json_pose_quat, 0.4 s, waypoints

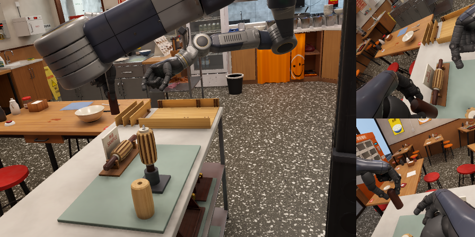R 472 -74 340, -3 84 -55, 100 4 1, 32, tips 15 14 124, 16 78 125, 6 44 74, -10 40 66, -22 39 59. L 555 38 350, 1 0 -100, -77 64 -1, 18, tips 15 -29 124, 25 -63 126, 6 -62 125, -10 -43 56, -22 -42 50. Base. Camera -44 722 581, 45 -82 -36, -89 -44 -12
{"right": {"position": [0.472, -0.074, 0.340], "rotation": [0.340, -0.609, -0.635, -0.331], "gripper": 0.032, "thumb": [0.015, 0.014, 0.124], "index": [0.016, 0.078, 0.125], "middle": [0.006, 0.044, 0.074], "ring": [-0.010, 0.040, 0.066], "little": [-0.022, 0.039, 0.059]}, "left": {"position": [0.555, 0.038, 0.350], "rotation": [0.003, -0.425, 0.905, -0.002], "gripper": 0.018, "thumb": [0.015, -0.029, 0.124], "index": [0.025, -0.063, 0.126], "middle": [0.006, -0.062, 0.125], "ring": [-0.010, -0.043, 0.056], "little": [-0.022, -0.042, 0.050]}, "base": [0.000, 0.000, 0.000]}

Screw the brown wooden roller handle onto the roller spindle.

{"right": {"position": [0.474, -0.063, 0.240], "rotation": [0.359, -0.610, -0.602, -0.370], "gripper": 0.024, "thumb": [0.015, 0.019, 0.124], "index": [0.015, 0.075, 0.125], "middle": [0.006, 0.043, 0.074], "ring": [-0.010, 0.040, 0.065], "little": [-0.021, 0.039, 0.060]}, "left": {"position": [0.534, 0.029, 0.344], "rotation": [0.003, -0.558, 0.830, 0.000], "gripper": 0.004, "thumb": [0.017, -0.047, 0.119], "index": [0.022, -0.052, 0.123], "middle": [0.006, -0.055, 0.123], "ring": [-0.010, -0.043, 0.055], "little": [-0.021, -0.041, 0.051]}}
